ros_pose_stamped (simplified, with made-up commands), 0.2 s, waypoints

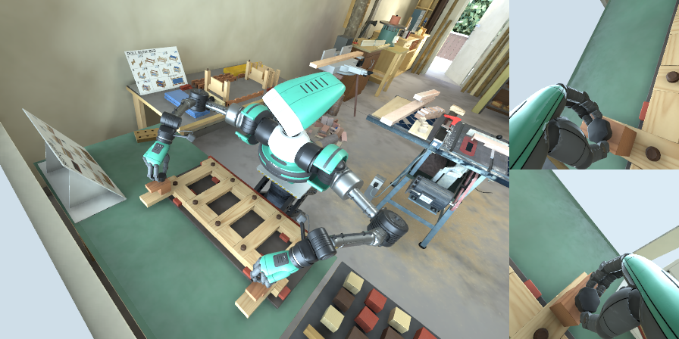R 543 -274 137, -1 -1 -100, 95 32 -1, 29, tips 14 24 124, 24 70 125, 6 67 125, -10 41 58, -21 41 53. L 553 290 137, 1 1 -100, -74 67 0, 30, tips 16 -25 124, 24 -70 125, 6 -69 125, -10 -41 59, -21 -40 53. Base. Camera 914 403 849, -64 -42 -65, -65 74 16
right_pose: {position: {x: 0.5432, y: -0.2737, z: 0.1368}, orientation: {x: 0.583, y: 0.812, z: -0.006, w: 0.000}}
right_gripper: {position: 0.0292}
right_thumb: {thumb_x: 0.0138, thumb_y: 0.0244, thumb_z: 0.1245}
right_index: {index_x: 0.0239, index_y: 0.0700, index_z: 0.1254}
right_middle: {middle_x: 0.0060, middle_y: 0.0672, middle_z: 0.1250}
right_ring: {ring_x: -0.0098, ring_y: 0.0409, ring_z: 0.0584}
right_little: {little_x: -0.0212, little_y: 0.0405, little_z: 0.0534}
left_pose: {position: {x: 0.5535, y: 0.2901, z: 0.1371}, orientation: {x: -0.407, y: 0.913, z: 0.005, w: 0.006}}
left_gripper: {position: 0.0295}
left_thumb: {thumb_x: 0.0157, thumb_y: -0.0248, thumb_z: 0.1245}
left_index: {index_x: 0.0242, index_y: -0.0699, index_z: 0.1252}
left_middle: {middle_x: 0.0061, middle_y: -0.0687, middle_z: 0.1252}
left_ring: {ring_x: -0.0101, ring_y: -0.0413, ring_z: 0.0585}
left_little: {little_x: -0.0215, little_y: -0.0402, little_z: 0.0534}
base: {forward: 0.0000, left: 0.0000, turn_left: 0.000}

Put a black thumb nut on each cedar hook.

right_pose: {position: {x: 0.5437, y: -0.2712, z: 0.1368}, orientation: {x: 0.885, y: 0.467, z: -0.003, w: 0.002}}
right_gripper: {position: 0.0142}
right_thumb: {thumb_x: 0.0189, thumb_y: 0.0410, thumb_z: 0.1204}
right_index: {index_x: 0.0229, index_y: 0.0626, index_z: 0.1235}
right_middle: {middle_x: 0.0061, middle_y: 0.0617, middle_z: 0.1230}
right_ring: {ring_x: -0.0098, ring_y: 0.0417, ring_z: 0.0568}
right_little: {little_x: -0.0213, little_y: 0.0417, little_z: 0.0512}
left_pose: {position: {x: 0.5543, y: 0.2892, z: 0.1377}, orientation: {x: 0.042, y: 0.999, z: -0.002, w: 0.009}}
left_gripper: {position: 0.0149}
left_thumb: {thumb_x: 0.0160, thumb_y: -0.0406, thumb_z: 0.1201}
left_index: {index_x: 0.0227, index_y: -0.0622, index_z: 0.1233}
left_middle: {middle_x: 0.0058, middle_y: -0.0598, middle_z: 0.1220}
left_ring: {ring_x: -0.0101, ring_y: -0.0419, ring_z: 0.0569}
left_little: {little_x: -0.0213, little_y: -0.0407, little_z: 0.0518}
base: {forward: 0.0000, left: 0.0001, turn_left: 0.000}
